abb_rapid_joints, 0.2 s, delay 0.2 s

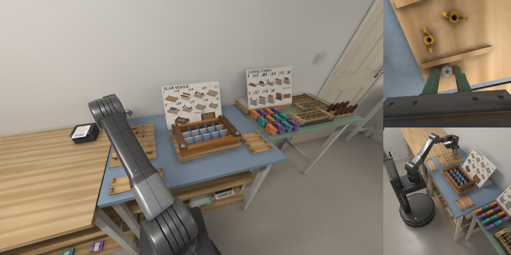R joints -24 69 32 0 79 124, 753 237 872, 0 0 -100, -98 17 0, 30. Torso joints 437. Base. Camera -84 -21 1491, 75 -21 -62, -26 -97 0
MoveAbsJ [-24.0,69.2,32.1,-0.1,78.7,124.1], vmax, fine, tool0;
g_MoveTo 29.9;
Set_torso [436.9];
Set_base [0.0,0.0,0.0];

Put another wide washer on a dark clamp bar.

MoveAbsJ [-24.0,69.5,32.0,-0.2,78.5,124.1], vmax, fine, tool0;
g_MoveTo 26.9;
Set_base [0.0,0.1,0.0];
